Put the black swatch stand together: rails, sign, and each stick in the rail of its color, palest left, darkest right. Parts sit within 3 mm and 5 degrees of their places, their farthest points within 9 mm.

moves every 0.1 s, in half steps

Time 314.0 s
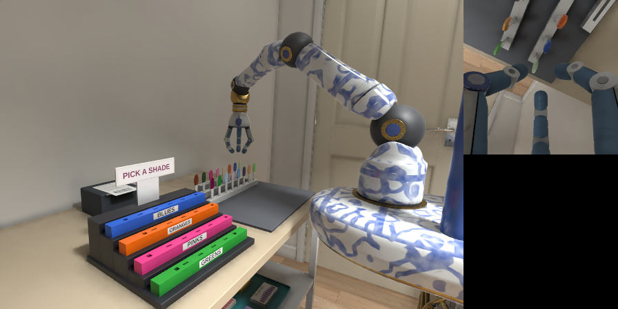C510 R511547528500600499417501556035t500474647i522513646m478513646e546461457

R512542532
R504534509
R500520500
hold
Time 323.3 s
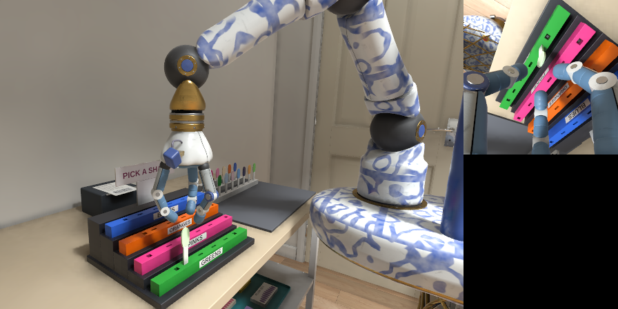C510 R482548372501600499418501558035t500474646i522513646m478513646e551446386

R522476586
R526482608
R530486619
R530490623
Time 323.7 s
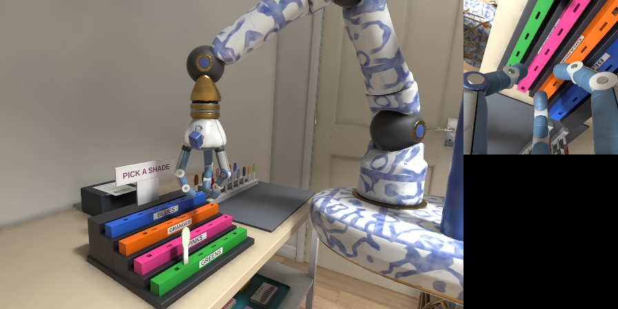C510 R488545395501600498418502558035t500474646i522513646m478513646e557440396

R530494625502498499500
R530496625
R532496623
R532496623503500501500
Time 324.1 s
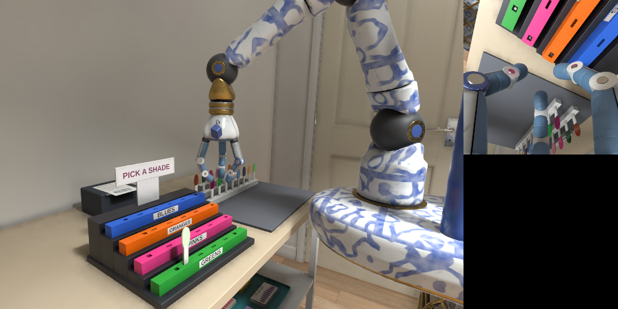C510 R496544421500600498418501557035t500474646i522513646m478513646e561436406

R532496623
R530498623
R530500623e496502529
R530500623
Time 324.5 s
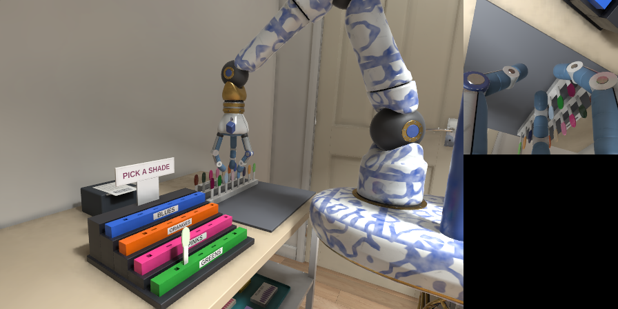C510 R504544447500600498418501557035t500474646i522513646m478513646e563435414

R532498623502498499500
R532500625
R532500625
R530502623
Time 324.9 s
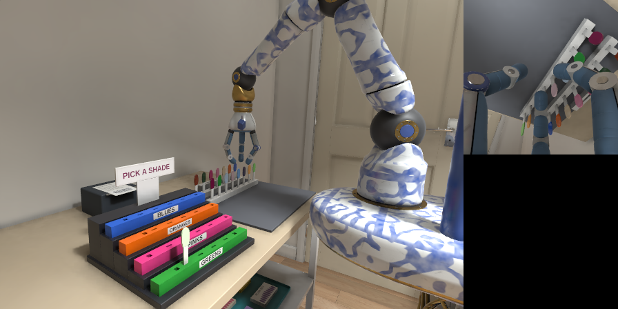C510 R511544472500600498417501556035t500474646i522513646m478513646e560437423

R530502623503500501500
R532504623
R532506623
R532508623
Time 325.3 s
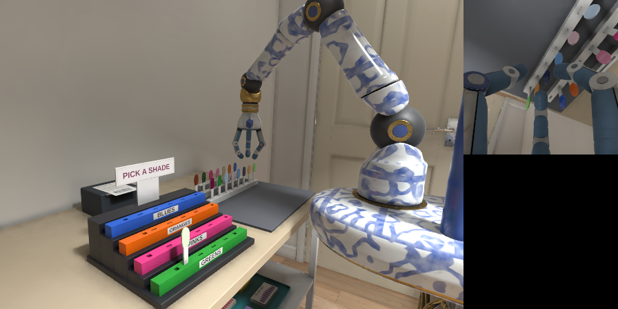C510 R519545498500600499417501556035t500474646i522513646m478513646e556442436

R530510619504500499500
R529514611504498500500
R523520588
R515526563e485532540
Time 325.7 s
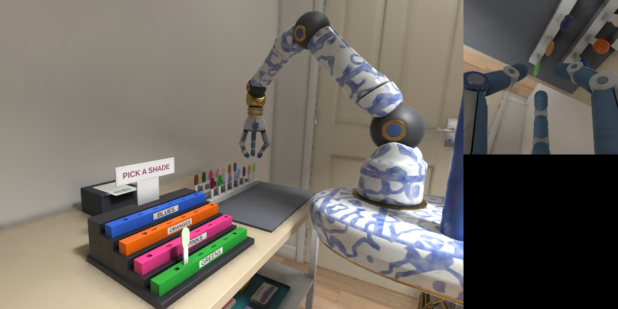C510 R525548519500600499417500555035t500474646i522513646m478513646e554450450

R507528529
R501526508
R500516500
hold
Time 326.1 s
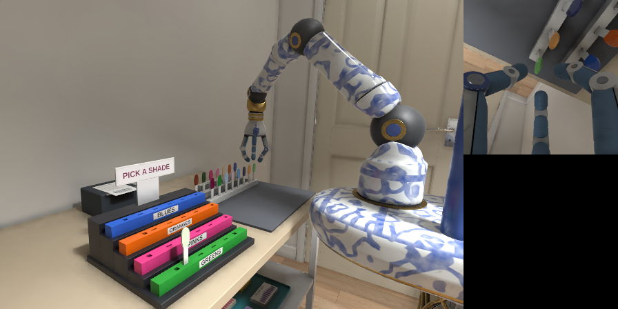C510 R526553522500600500417500555035t500474646i522513646m478513646e552453453

hold
hold
hold
R499512498t500502500i498499500m501499500
R501526497t500505500i496498500m503498500
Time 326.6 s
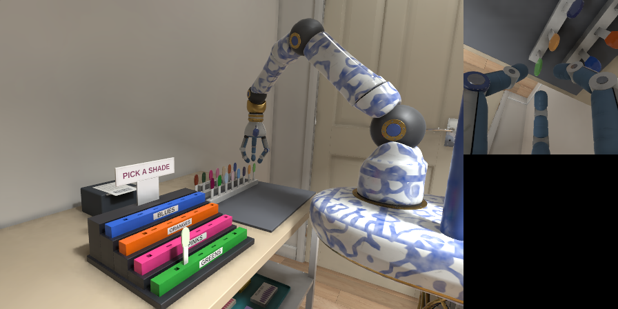C510 R526554521500600500417500555034t500475646i522512646m478513646e551454453

R501532497
R499530498t500504500i496498500m503498500
R500524500t500504500i496498500m504498500
R500516500t500504500i496498500
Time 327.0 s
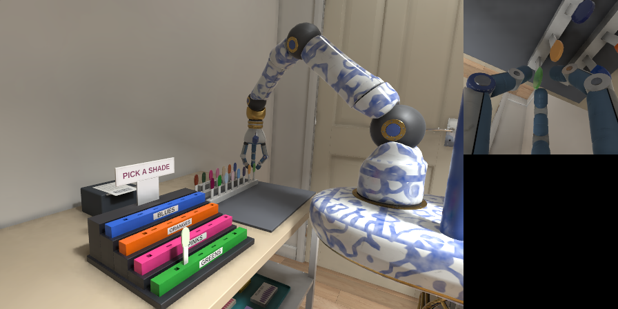C510 R526560521500600500417500555024t500481646i517510646m482510646e550456455

Rt500504500i496498500m504498500
R500502500t500504500i496498500m504498500
Rt500504500i496498500m504498500
Rt500504500i496497500m504498500
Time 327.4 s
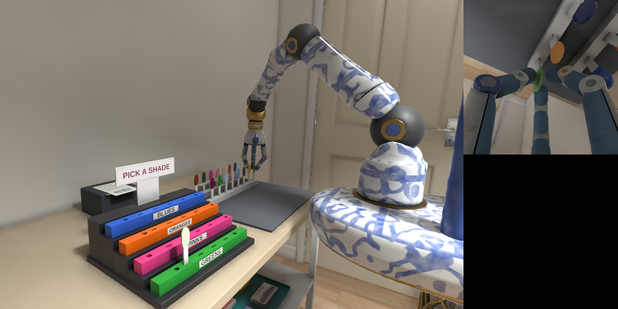C510 R526561521500600500417500555014t500486646i513508646m487508646e550456455

Rt500504500i496497500m504497500
Rt500504500i496497500m504497500
Rt500504500i496498500m504497500
R502496499t500499500i495497500m504497500
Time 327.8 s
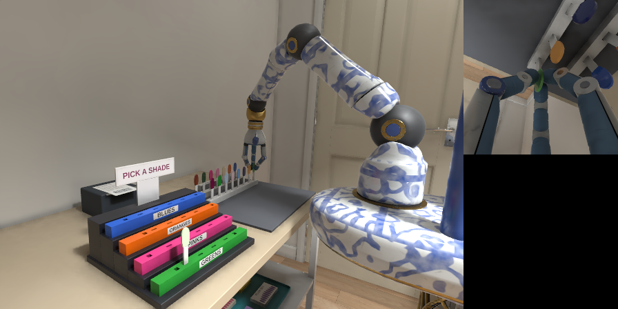C510 R526561521500600500417500555006t500489647i509506647m490506647e550456455

R502486499t500504498i495497497m505497497
R500472500t500512494i487492491m513492491
R500448500t500519489i481488485m519489485
R500426500t500519488i481487484m519488485
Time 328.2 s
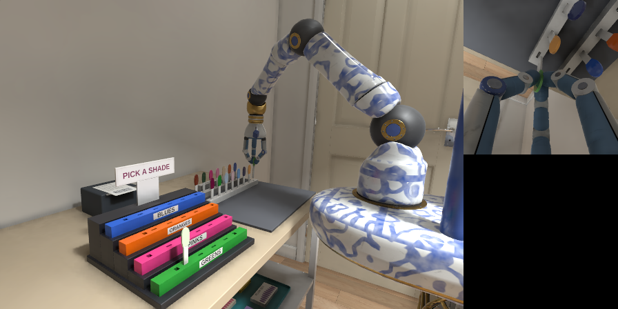C510 R526553521500600500417500555000t500491646i505504645m494504645e551454453

R500416496t500519489m520488485
R498420488
R491434465i482486485
R486448439497502499500
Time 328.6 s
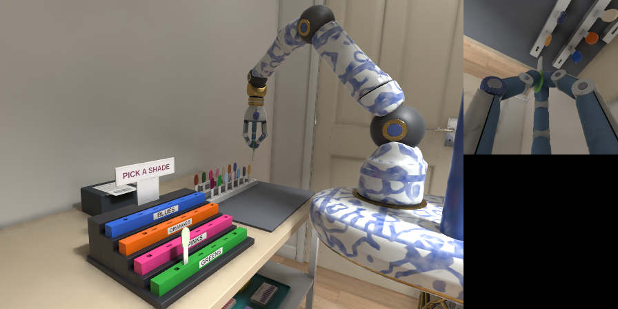C510 R525537516500600501417499555000t500491646i505504645m494504644e556447447

R478464408i480487484
R473478388t500518489
R471490378499502498500
R472496376e519472433
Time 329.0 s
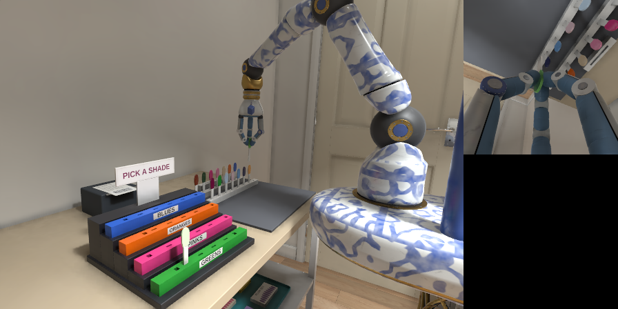C510 R518533493500600500418500557000t500491646i505504645m494504644e560439433

R472502376497502497500
R470504377
R470506377
R470508377
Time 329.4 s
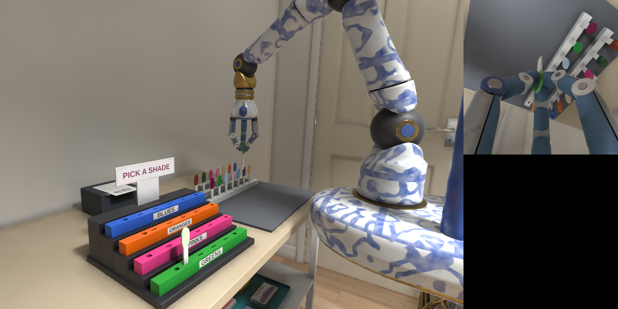C510 R511534467501600500418501557000t500491646i505504645m494504644e565434422

R472508376497502499500
R471510378
R471510378497502499500
R473512378
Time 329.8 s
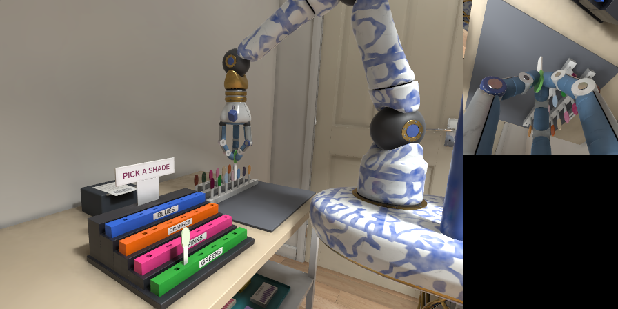C510 R504536441502600499419502558000t500491646i505504645m494504644e567433414

R473514378497500499500
R471514378497500499500
R471514378497502499500
R471514378
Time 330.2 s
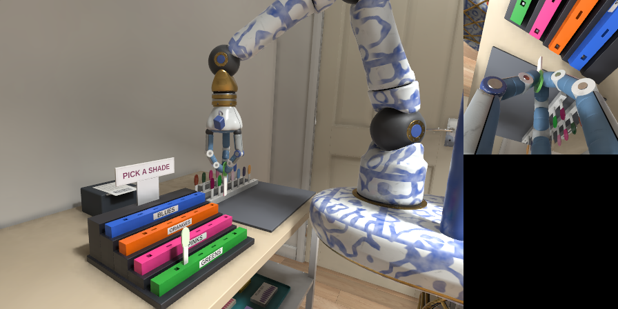C510 R497540416503600499419503559000t500491646i505504645m494504644e564434407

R473518378497502499500
R471520378e473522450
R472522380
R473524384496500501500
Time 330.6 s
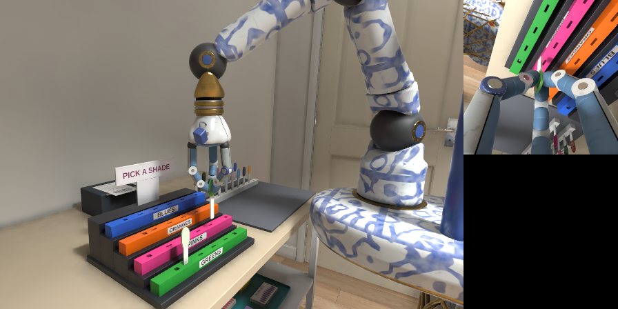C510 R490544390504600499420504560000t500491646i505504645m494504644e558439398

R478528402496502500500
R482532425
R489530459
R496526484
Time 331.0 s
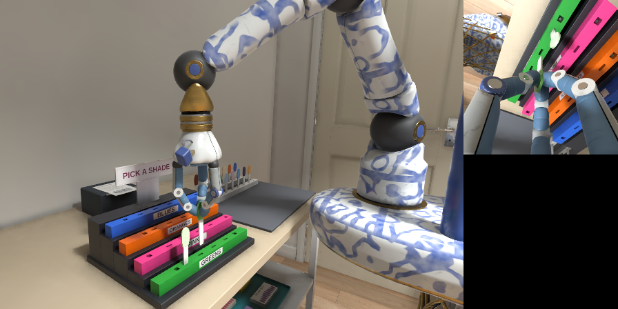C510 R486551377505600497420505560000t500491646i505504645m494504644e552444390

R499514498
hold
hold
hold
hold
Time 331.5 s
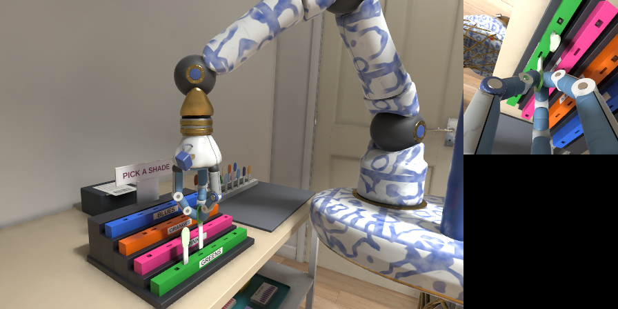C510 R486552377504600497420505560000t500491646i505504645m494504644e551445390

R500502500
R501506497
R500510496
R499512498
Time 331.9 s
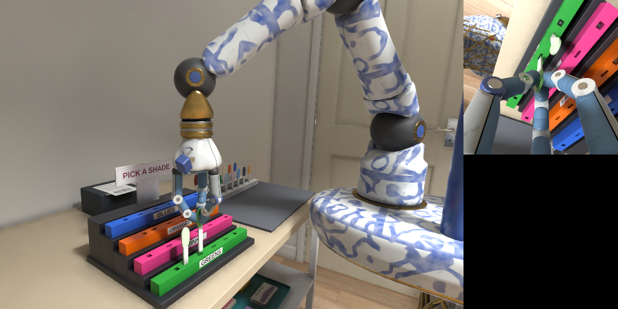C510 R486553376504600497420505560000t500491646i505504645m494504644e551445390

R500512500
R501512502
R500510500
R500498500
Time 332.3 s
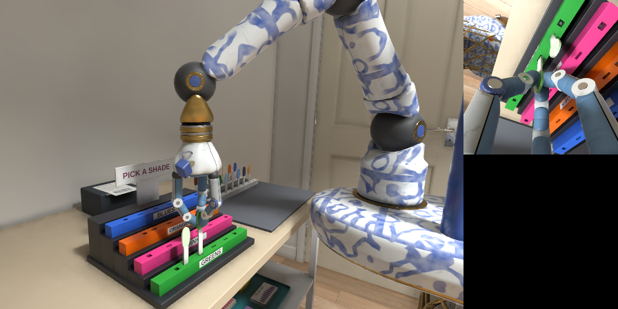C510 R486555376504600497420505560000t500491646i505504645m494505644e550446390

R500498500
hold
hold
hold
hold
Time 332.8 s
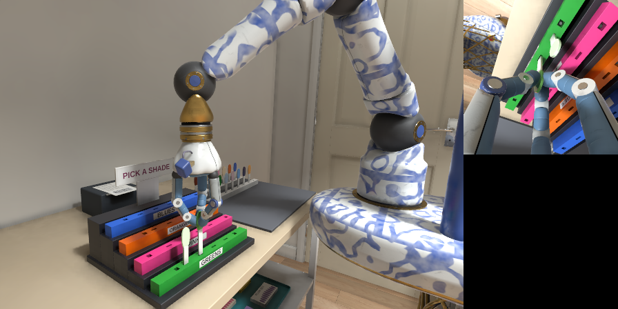C510 R486554376504600497420505560000t500491646i505504645m494505644e550446390

hold
R500498500
R500494500
R500492500
hold
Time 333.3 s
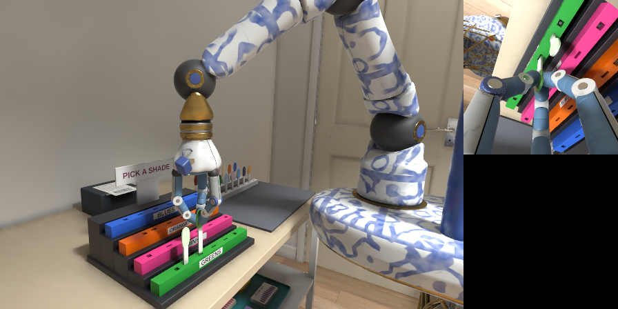C510 R486553376504600497420505560000t500491646i505504645m494505644e550445390

hold
R502504499
R502508499
R500512500
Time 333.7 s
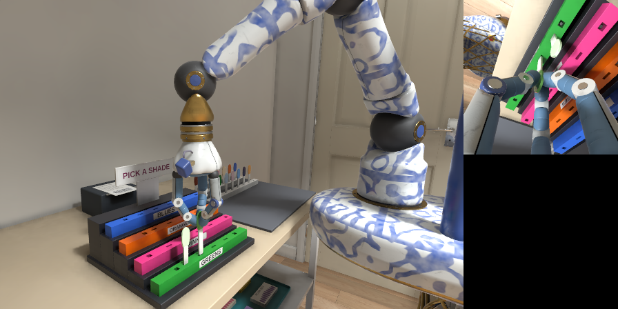C510 R486555376504600497420505560000t500491646i505504645m494505644e550446390

R501512502
R501512502
R502510499501500502500
R502510499501502504500
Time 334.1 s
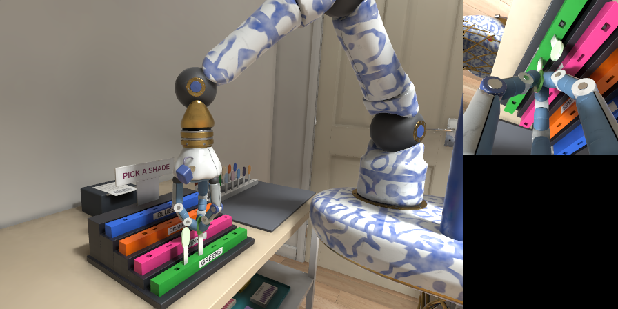C510 R486557376503600497420504560000t500491646i505504645m494505644e549446389

R502510499500502504500
R502512499
R500510500
R500504500
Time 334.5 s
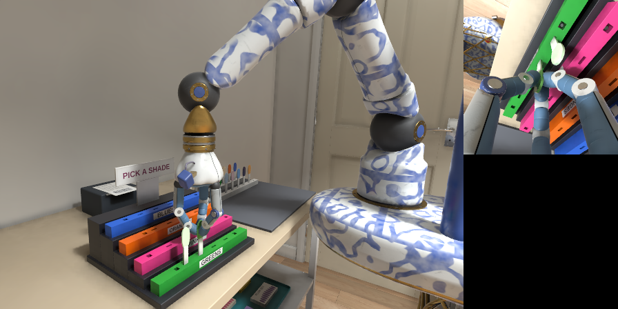C510 R487559376502600497421503561000t500491646i505504645m494505644e549446389

R500500500
hold
R500500500
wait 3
Rt500513493i485490489m514491490
R500498500t500504498i496497497m504497497
Rt500499500i501500500m499500500
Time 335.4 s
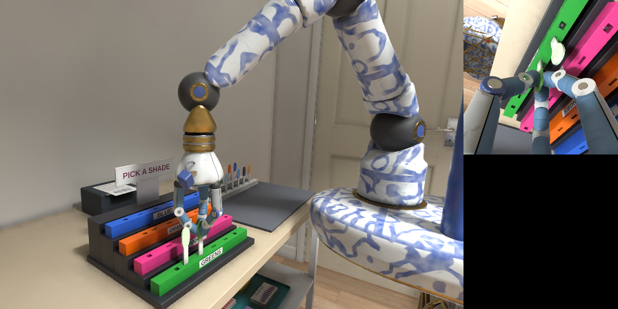C510 R487559376502600497421503561000t500491646i505505645m494505645e549446389

Rt500499500i501501500m499501500
Rt500499500i501501500m499501500
R500498500t500498499i502501499m498501499
R501486502t500494499i506503500m494502500
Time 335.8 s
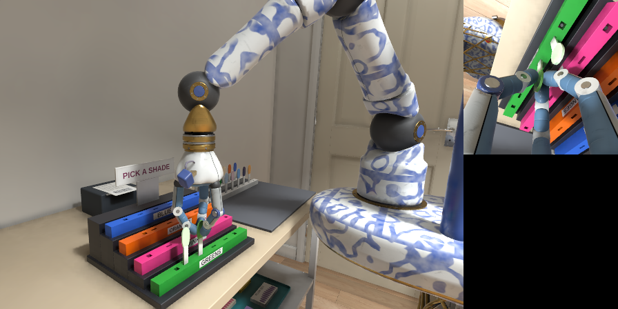C510 R487558376502600497421503561006t500488646i508506645m492507645e549446389

R501472502t500487500i512506501m488505501
R501458502t500487501i513506502m487506502
R501450508
R502454533i506502500
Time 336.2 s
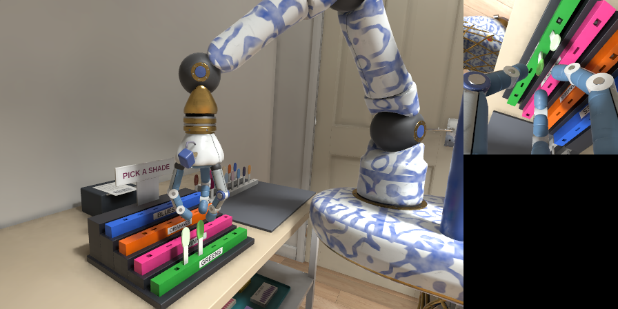C510 R487549378502600497421503561033t500474647i520512647m479512646e553443391

R501464564502498499500i503501500
R502474595
R501482615503498501500
R503488627501498502500m499500500
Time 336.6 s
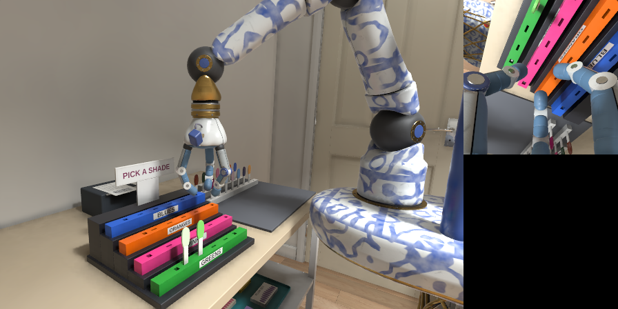C510 R488544398501600498420502560035t500474647i522513647m478513646e556439399

R502492630501498502500
R504494629502496499500
R504496629
R502498630503498501500
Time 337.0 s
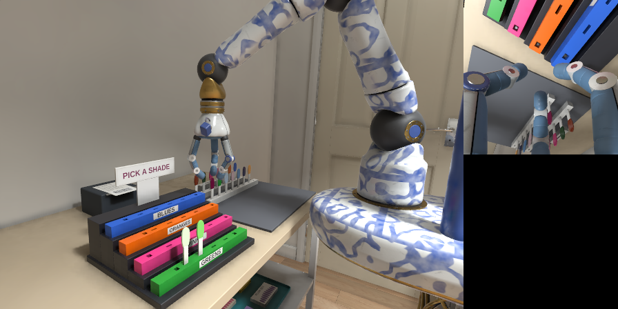C510 R490543426501600498419502558036t500474647i522513647m477513647e557438408

R502500630503498501500
R504502629503498501500
R504504629503498501500
R503510627503498501500e473520540
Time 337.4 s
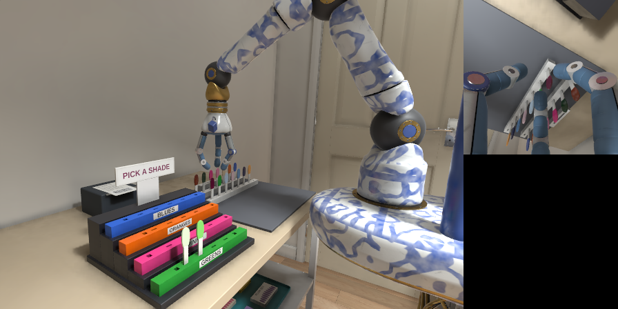C510 R492544453500600499418501557036t500474647i522513647m477513647e554440418

R502514619503498501500
R501522594503498501500
R502528568
R502532533
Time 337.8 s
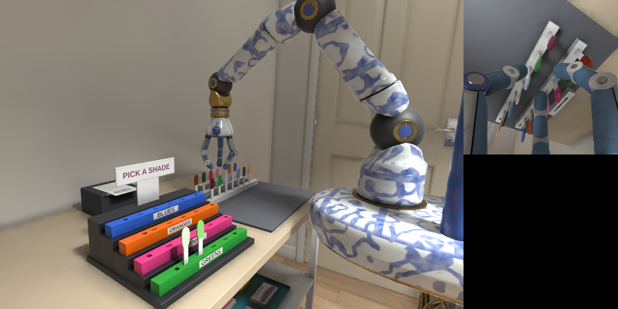C510 R493549471500600499417501556036t500474647i522513647m477513647e548445427

R500530511
R500518500
hold
hold
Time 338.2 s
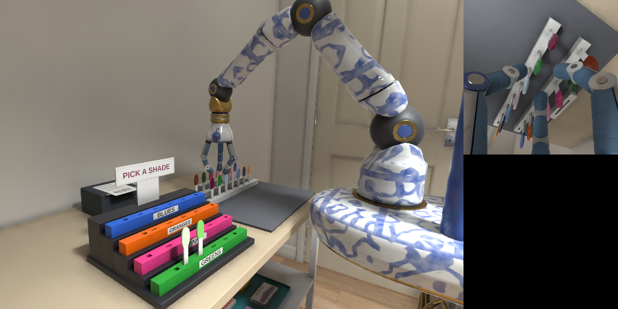C510 R493553471500600500417500556036t500474647i522513647m477513647e546446428

hold
R502512499t500505500i496498500m504498500
R502526499500498500500
R502534499t500505500i496497500m504498500
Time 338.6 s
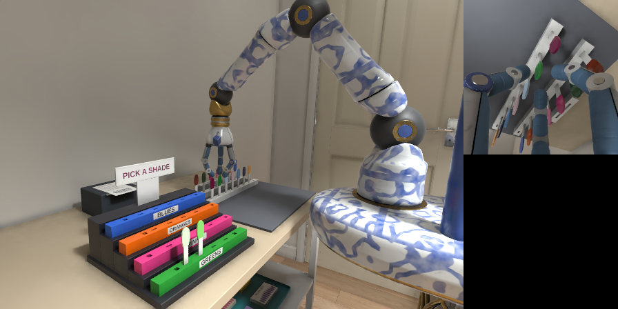C510 R493556471500600500417500555029t500478647i519511647m480511647e545447428

R500532500t500505500i496497500m504498500
R500524500t500505500i496497500m504498500
R500514500t500505500i495498500m504498500
R500506500t500505500i495498500m504497500
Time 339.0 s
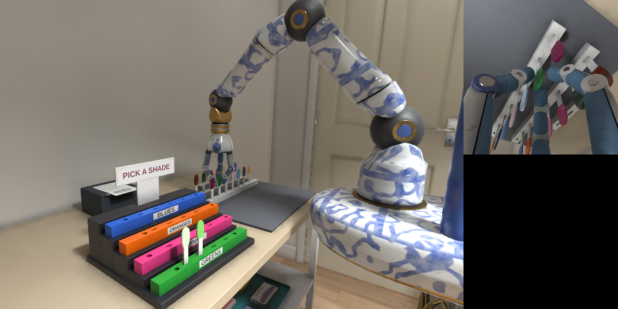C510 R493561471500600500417500555018t500484647i515508647m484509647e543449429

Rt500505500i495498500m504497500
Rt500505500i495497500m504497500
Rt500505500i495497500m505498500
Rt500505500i495497500m505498500
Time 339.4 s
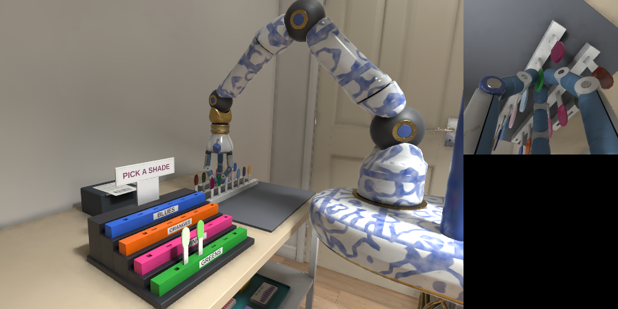C510 R493561471500600500417500555007t500489647i510506647m489507647e543449429

Rt500501500i495497500m505497500
Rt500504498i495496497m505496497
R502498499t500512493i487491490m513491490
R502486499t500519488i480487483m519488484
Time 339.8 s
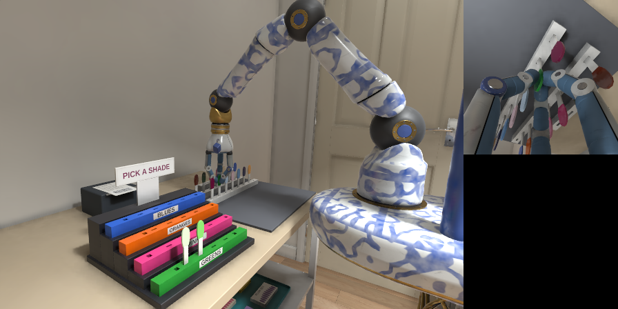C510 R493560471500600500417500555001t500490647i506504646m493505645e543449429

R500470500t500520487i480487483m519488485
R500446500t500520488i481487485m518488487
R499428498m519488485
R500420489t500519489i482486485
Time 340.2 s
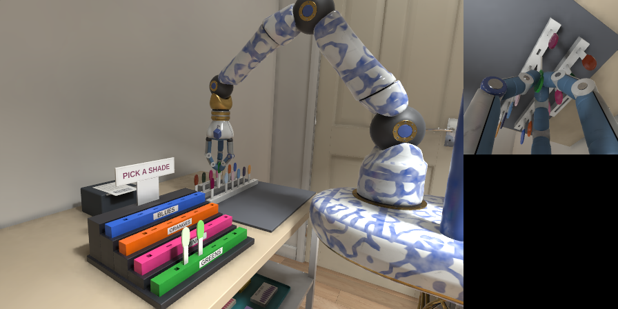C510 R493548471500600500417500555000t500491646i505504645m494505645e548445428

R502424476
R502438448
R503456418499502498500
R505476393
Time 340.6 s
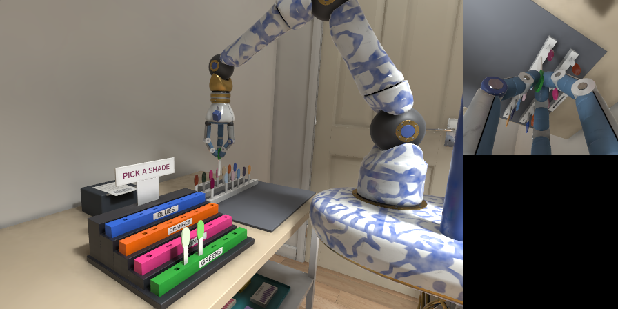C510 R493537458500600500417500556000t500491646i505504645m494505644e555439421

R504490381499502496500
R504502375499504496500
R503508373
R504512375497502499500i483485485
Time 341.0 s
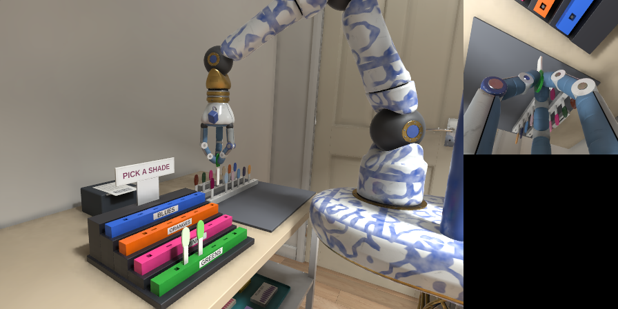C510 R493537431502600500418501557000t500491646i505504645m494505644e560436413

R504514375497502497500
R504518375497502497500e500502460
R504520375497502497500e496506456
R505524376497504499500
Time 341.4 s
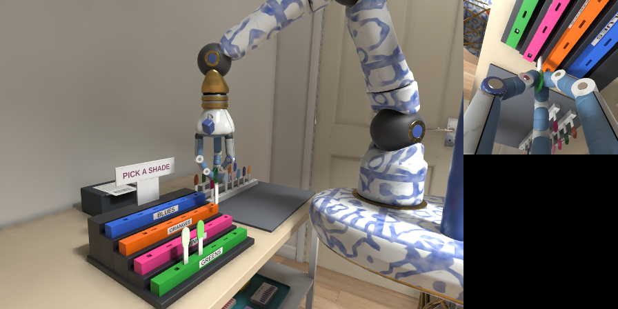C510 R493541405503600499419504559000t500491646i505504645m494505644e561436404

R503528383497504499500
R503534401
R503538424
R501536457497500499500t499519488i483484485
